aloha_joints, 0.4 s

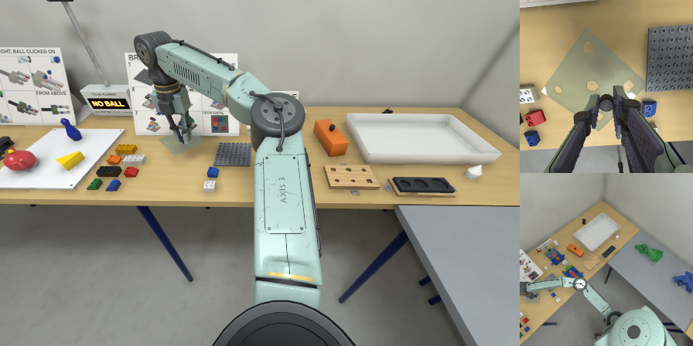R joints -8 107 -87 62 104 -100 -118, 702 409 104, 0 0 -100, 17 -99 0, 18. Torso joints 551. Base. Camera 235 22 484, 69 19 -70, 27 -96 0
[-0.140, 1.867, -1.516, 1.090, 1.813, -1.749, -2.052, 0.15, 0.551, 0.000, 0.000, 0.000]

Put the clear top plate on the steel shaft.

[-0.014, 1.901, -1.519, 1.185, 1.857, -1.735, -1.489, 0.01, 0.551, 0.000, 0.000, 0.000]
